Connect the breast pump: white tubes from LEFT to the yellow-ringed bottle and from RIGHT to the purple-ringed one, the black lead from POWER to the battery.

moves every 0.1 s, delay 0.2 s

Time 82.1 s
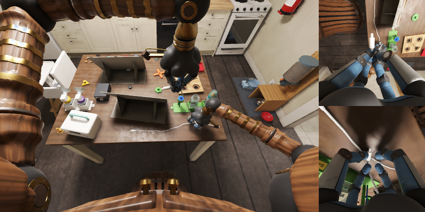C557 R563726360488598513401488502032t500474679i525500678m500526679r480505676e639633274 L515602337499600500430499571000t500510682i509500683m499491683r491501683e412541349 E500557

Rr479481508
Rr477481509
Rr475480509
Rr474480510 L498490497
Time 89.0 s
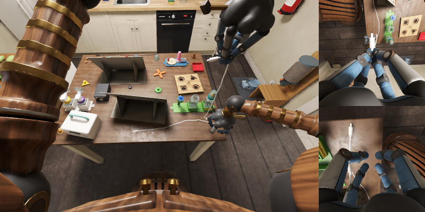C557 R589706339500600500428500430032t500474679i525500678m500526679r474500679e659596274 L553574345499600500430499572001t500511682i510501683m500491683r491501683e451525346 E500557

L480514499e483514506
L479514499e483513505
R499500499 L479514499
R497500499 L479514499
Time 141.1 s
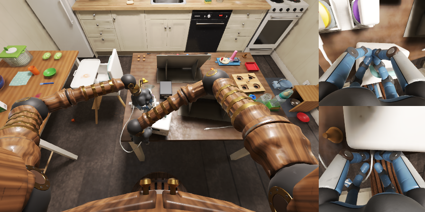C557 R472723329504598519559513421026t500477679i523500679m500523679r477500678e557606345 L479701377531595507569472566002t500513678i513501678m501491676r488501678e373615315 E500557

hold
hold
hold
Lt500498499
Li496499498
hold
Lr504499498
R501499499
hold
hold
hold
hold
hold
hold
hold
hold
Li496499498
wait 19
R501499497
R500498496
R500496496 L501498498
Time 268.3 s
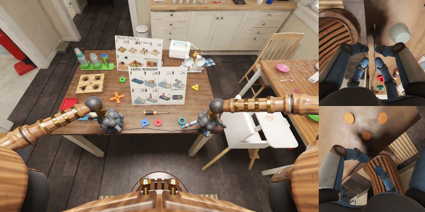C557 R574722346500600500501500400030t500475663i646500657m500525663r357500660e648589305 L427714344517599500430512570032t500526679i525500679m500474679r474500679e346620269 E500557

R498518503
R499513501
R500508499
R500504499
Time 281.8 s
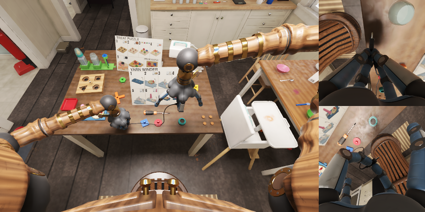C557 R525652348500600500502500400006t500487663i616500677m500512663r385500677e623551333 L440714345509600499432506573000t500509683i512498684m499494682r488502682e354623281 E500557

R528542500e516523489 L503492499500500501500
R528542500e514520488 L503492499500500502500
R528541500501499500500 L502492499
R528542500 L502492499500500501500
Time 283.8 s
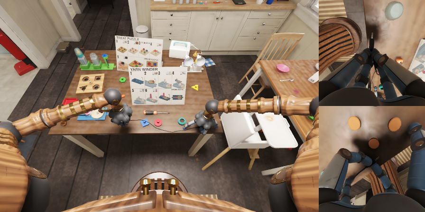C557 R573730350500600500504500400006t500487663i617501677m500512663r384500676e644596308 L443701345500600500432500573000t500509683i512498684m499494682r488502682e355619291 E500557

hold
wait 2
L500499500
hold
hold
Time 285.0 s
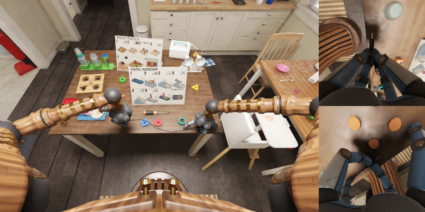C557 R573730351500600500504500400006t500487663i617501677m500512663r384501676e643596308 L443701346500600500432500573000t500509683i512498684m499494682r488502682e355619291 E500557

Rt500498500m500502500r501499500
Rt500497500i499500500m500503500r502499501
R501509497t500497500i500500501m500504500r501499501
R501503497t500492500i511500495m500509500r493499497
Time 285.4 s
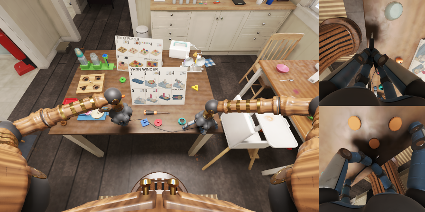C557 R573731351500600500503500400007t500486663i619501675m500513663r381501675e643597309 L443701346500600500432500573000t500509683i512498684m499494682r488502682e356619291 E500557

R501495498t500491500i515499491m500510500r485499492
R500483498t500494500i520499486m500508500r476499484
R499471498i515500488r482500487
R499467498i511500491r489500491
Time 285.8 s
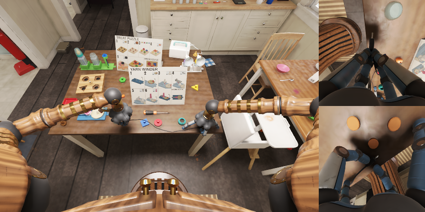C557 R572730350500600500503500400024t500477663i629500671m500521663r374500671e644596307 L443701346500600500432500573000t500509683i512498684m499494682r488502682e355619291 E500557

R499469499
R500477499
R500485500r499500499
R499493499
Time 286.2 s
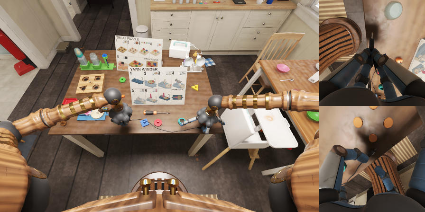C557 R572717350500600500503500400030t500475663i645500658m500525663r355500658e647587307 L443701345500600500432500573000t500509683i512498684m499494682r488502682e355619290 E500557

R500498499
hold
hold
hold
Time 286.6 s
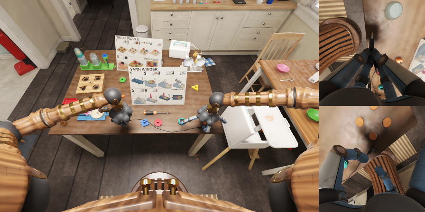C557 R572713350500600500503500400030t500475663i646500658m500525663r355500657e648585307 L443701345500600500432500573000t500509683i512498684m499494682r488502682e355619290 E500557

hold
R499500499
hold
R499499500
hold
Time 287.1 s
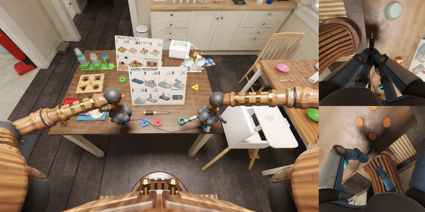C557 R572713350500600500503500400030t500475663i646500658m500525663r354500657e647585307 L443701345500600500432500573000t500509683i512498684m499494682r488502682e355619290 E500557

hold
hold
Rt500496502i499500501m500503502r501500501
Rt500478513i490500508m500521513r509500508
Rt500453519i477500516m500547519r522500516
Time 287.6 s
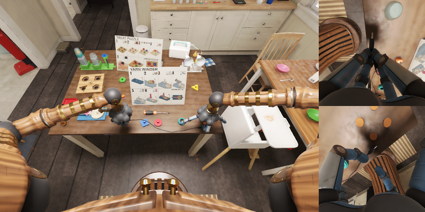C557 R572713350500600500503500400030t500475663i646500658m500525663r354500657e647585307 L443701345500600500432500573000t500509683i512498684m499494682r488502682e355619290 E500557

Rt500432513i470500518m500566514r531500519
Rt500446502i474500513m500558503r527500514
Rt500464496m500540496
Rr506500502
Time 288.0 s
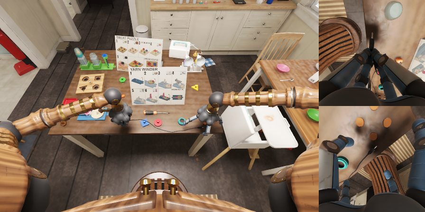C557 R572713350500600500503500400149t500414683i620500675m500582684r380500675e647585307 L443701345500600500432500573000t500509683i512498684m499494682r488502682e355619290 E500557

hold
Rt500499499m500502499
Rt500511499i494500500m500495499r506500500 L500498499
Rt500513500i489500500m500489500r511500500 L500496499
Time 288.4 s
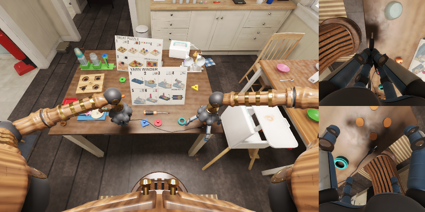C557 R572713350500600500503500400195t500390679i610500679m500610679r390500679e647585307 L443701345500600500432500573000t500509683i512498684m499494682r488502682e355619290 E500557

R499500499501502501500t500511500i488500500m500489500r511500500 L500493499
R498500499501503501500t500507500i489500500m500489500r511500500 L501489499e501499502
R498499498500504501500t500505500i489500500m500489500r511500500 L502484499e501498504
R498499499500506501500t500504500i489500500m500489500r511500500 L504480499e501496507
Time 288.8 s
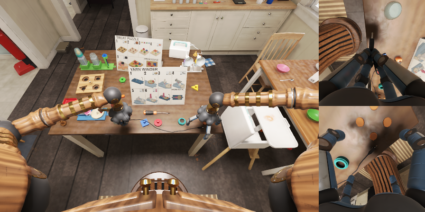C557 R572713350499600500501500400174t500404679i597500679m500598679r402500679e648585307 L443699345500600500432500573000t500509683i512498684m499494682r488502682e355618291 E500557

R497500499500508502500t500505500i489500500m500489500r511500500 L506476499
R497500499500509502500t500507500i488500500m500489500r511500500 L508474499
R496500499500511502500t500508500i488500500m500489500r511500500 L511472499t500477488i469502483m501525486r526498484
R496500499499512503500t500508500i488500500m500489500r511500500 L513470499t500474486i465502480m501529483r530498481
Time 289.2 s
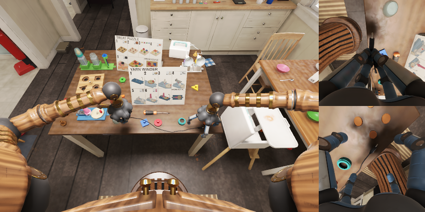C557 R571713350497600500491500400153t500411679i583500679m500584679r416500679e649587305 L445689345500600500432500573000t500509683i512498684m499494682r488502682e355616293 E500557

R495500498499513503500t500508500i488500500m500489500r511500500 L514468500500499500500t500472485i461502477m501533480r533498478
R495500498499513503500t500509500i488500500m500488500r512500500 L516467500t500469482i458502473m501536476r536498474
R495500499500513503500t500509500i488500500m500488500r512500500 L516467499500499500500t500467480i454502469m501540472r540498471e509483525
R495500499499513503500t500509500i488500500m500488500r512500500 L517466499t500465478i451502465m501543468r543498467e508471530
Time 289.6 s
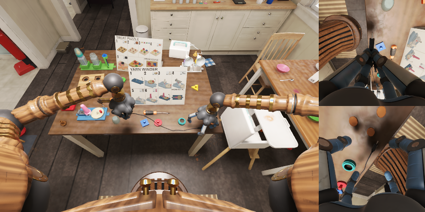C557 R568714350493600500472498404129t500421679i568500679m500570679r430500679e650591301 L451676346500600500431500572000t500509683i512498684m499494682r488502682e357613299 E500557

R495500498499512503500t500511500i488500500m500488500r512500500 L518465500e508464532
R495500499499512503500t500512500i488500500m500487500r513500500 L519464500500499500500m501543469e510459533
R495500499499512503500t500512500i487500500m500487500r513500500 L520464499i452503466e513467529
R496500499499511502500t500513500i487500500m500487500r513500500 L521464499e516473526
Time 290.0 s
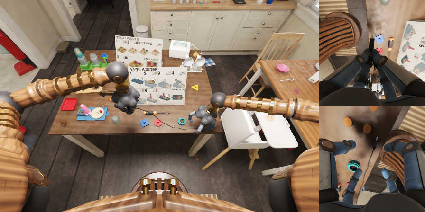C557 R566714350489599500454495411101t500435679i554500679m500555679r445500679e651595297 L459660346500600501430499572000t500508683i511497684m499494682r488501682e360601312 E500557

R496501499499509502500t500513500i487500500m500487500r513500500 L522465499499499499500e518464527
R496502498499507502500t500513500i487500500m500487500r513500500 L524466500e520462527
R497502498499506501500t500513499i487500499m500486499r513500499 L525467500500499500500e522474524
R498502499499505501500t500513499i494500499m500492499r512500499 L526467500
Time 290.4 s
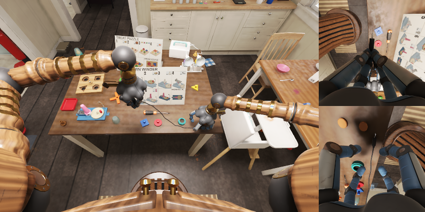C557 R564715350485599500441491420068t500452679i538500679m500539680r461500679e651600294 L469644346500600501429499571000t500508683i511497684m499494682r488501682e366585324 E500557

R499502499500504501500t500513500i494500500m500494500r506500500 L526468500499499500500e524475521
R499502499500503501500t500511500i496500500m500496500r504500500 L526469500e524461520
R498502499500502500500t500501500i496500499m500495499r504500499 L526469499500499499500e525464517
R498502499500502500500t500503498i491500496m500490496r509500496 L526469499t500468480i455503469m501540472r539499471
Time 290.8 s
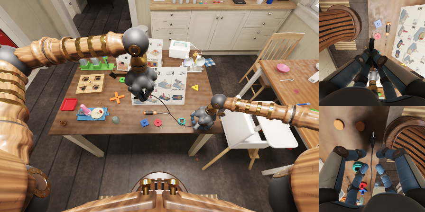C557 R564716349483599500436489424040t500468679i528500679m500529679r473500679e651602292 L481630346499600500428499570000t500508683i511497684m499494682r488501682e377573334 E500557

R498502499t500501500i499500500m500499500r501500500 L524472500500499499500t500470483i458503474m501537476r536499475
R499502499500501500500t500504499i497500499m500497499r503500499 L521476500t500468480i455503469m501540472r539499471
R499501499t500506498i495500498m500495498r505500498 L516481499t500468481i456503471m501538474r538498472
Rt500500501i503500501m500503501r497500501 L510487499t500475486i465502479m501529482r530498480
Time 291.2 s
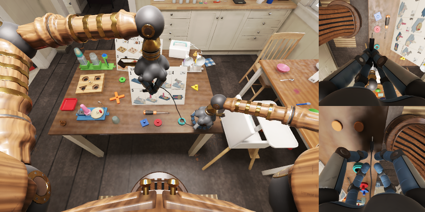C557 R563717349483599500434488426031t500472678i523500677m500523678r478500677e650603291 L492617347500600500427499569000t500508683i512497684m499494682r488502682e388560342 E500557

Rt500498501i502500501m500502501r497500501 L505492499t500480490i472503485m501523487r524498486
R498499499t500499501i505500502m500506502r494500502
Rm500503501
Rt500501501i502500501r498500501
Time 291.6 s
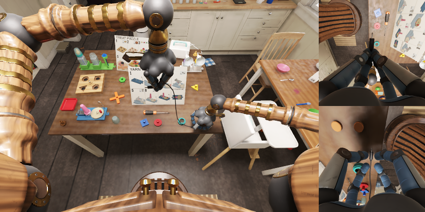C557 R563717349483599500433488426030t500473678i523500678m500523678r477500678e650604291 L497612347500600500427500569000t500508683i512497684m499493682r488501682e394555344 E500557

hold
hold
hold
L497499498
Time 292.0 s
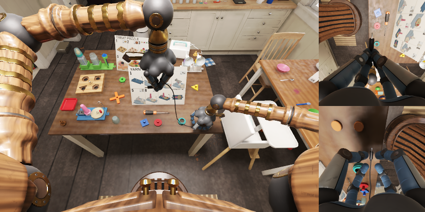C557 R563717349483599500433488426032t500474679i525500679m500525678r474500679e650604291 L497612347500600500427500569000t500508683i512497684m499493682r488501682e394555344 E500557

hold
hold
hold
hold
R495500499500501500500
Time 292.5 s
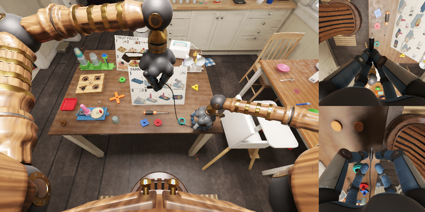C557 R563717349483599500433488426031t500474679i526500679m500525678r474500679e650604291 L497612347500600500427500569000t500508683i512497684m499493682r488501682e393555344 E500557

R489502499500502500500
R482504500500503499500
R476505500500504498500
R476507500500504498500
R480510500500504499500
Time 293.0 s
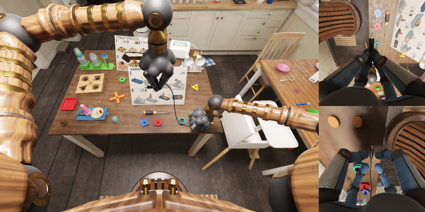C557 R559718350483599500431488428031t500474679i526500679m500525678r474500679e648606293 L497612347500600500427500569000t500508683i512497684m499493682r488501682e393555344 E500557

R487512499
R494513499
R497510499
R499506499
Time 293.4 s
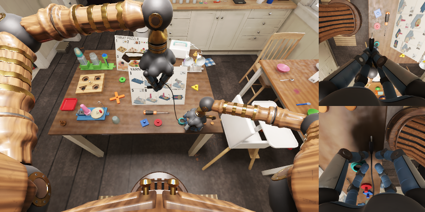C557 R551723350485599500427489432032t500474679i526500679m500525678r474500679e642613297 L497612347500600500427500569000t500508683i512497684m499493682r488501682e394555344 E500557

hold
R499500499
hold
hold
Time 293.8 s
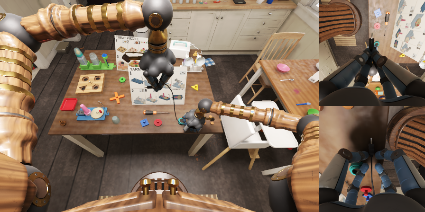C557 R550726350485599501428489432032t500474679i526500679m500525678r474500679e641615297 L497612347500600500427500569000t500508683i512497684m499493682r488501682e394555344 E500557

hold
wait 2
R498499499
hold
R499499499
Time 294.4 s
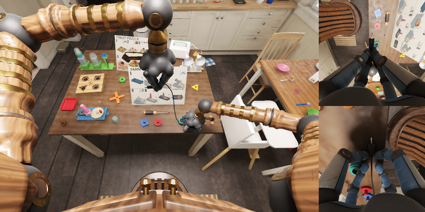C557 R550726350485599501428489432032t500474679i526500679m500525678r474500679e641615297 L497612347500600500427500569000t500508683i512497684m499493682r488501682e394555344 E500557

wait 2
R500498499500500502500
R501497499500500504500
R503495499500500507500
R504494499501500510500
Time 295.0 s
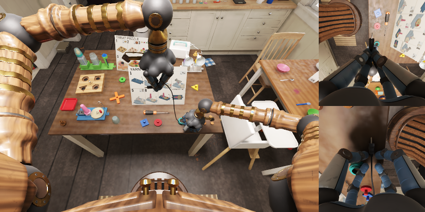C557 R550726350484599501428488432032t500474679i526500679m500525678r474500679e641615296 L497612347500600500427500569000t500508683i512497684m499493682r488501682e394555344 E500557

R504494499501500511500
R504495498500500511500
R503496499500500509500
R502497499500500506500
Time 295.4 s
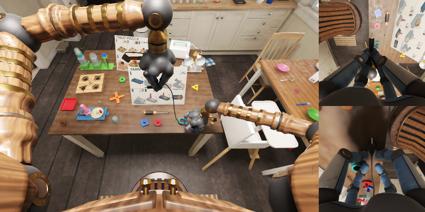C557 R551724350471596501430479432032t500474679i526500679m500525678r474500679e646614289 L497612347500600500427500569000t500508683i512497684m499493682r488501682e393555344 E500557

R500498499 L498500499
hold
hold
hold
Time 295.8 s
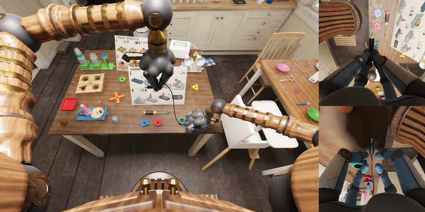C557 R552723350462592501432473432032t500474679i526500679m500525678r474500679e648614284 L497612347500600500427500569000t500508683i512497684m499493682r488501682e393556344 E500557

Rt500504499i498500500m500498500r503500500
Rt500506499i496500500m500496500r505500500
Rt500505500i495500500m500496500r505500500
Rt500504500i495500500m500495500r505500500
Rt500504500i495500500m500495500r505500500
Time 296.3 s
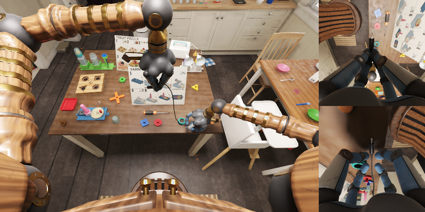C557 R552723350462592501432473432026t500478678i524500679m500524679r476500679e648614284 L497612347500600500427500569000t500508683i512497684m499493682r488501682e393556344 E500557

Rt500505500i495500500m500495500r505500500
Rt500504500i495500500m500495500r506500500
Rt500505500i495500500m500495500r506500500
Rt500505500i494500500m500495500r506500500
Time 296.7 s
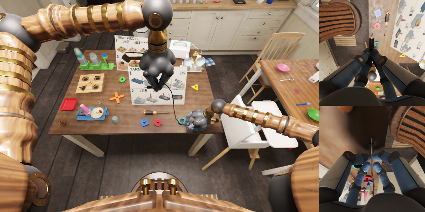C557 R552723350462592501432473432017t500483679i519500679m500519679r482500679e648614284 L497612347500600500427500569000t500508683i512497684m499493682r488501682e393556344 E500557

Rt500505500i494500500m500494500r506500499
Rt500505500i494500500m500494500r507500499
Rt500506499i492500499m500493499r508500500
Rt500507499i491500500m500491500r509500500
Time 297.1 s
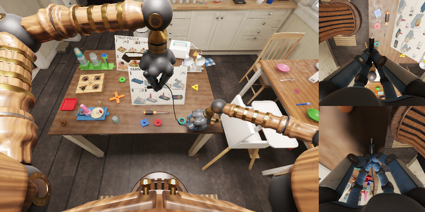C557 R552723350462592501432473432005t500488679i513500680m500513680r488500680e648614284 L497612347500600500427500569000t500508683i512497684m499493682r488501682e393556344 E500557

Rt500508499i490500498m500490499r510499498
Rt500512497i486500494m500485494r514499494
Rt500520488i470500484m500470484r530500484
Rt500529479i456500472m500457472r544500471
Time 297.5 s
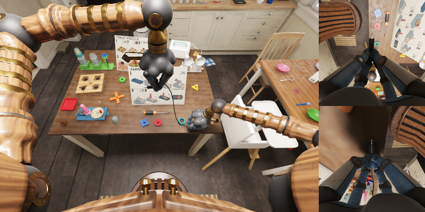C557 R552723350462592501432473432003t500489682i511500684m500512684r489500684e648614284 L497612347500600500427500569000t500508683i512497684m499493682r488501682e393556344 E500557

Rt500531477i453500467m500453467r549499466
Ri453500467
hold
Rt500503497i494500497m500495497r506500497
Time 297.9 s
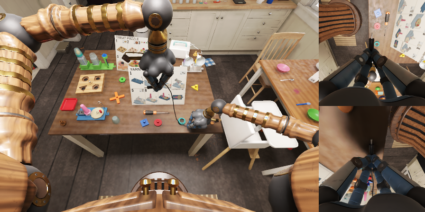C557 R552723350462592501432473432000t500491681i509500683m500509683r491500683e648614284 L497612347500600500427500569000t500508683i512497684m499493682r488501682e393556344 E500557

Rt500530479i458500470m500460470r541500470
Rt500521485i469501477m500469476r530500479
Rt500499495i496501491m500497493r506500491
Rt500484499i516501497m500517499r484499498
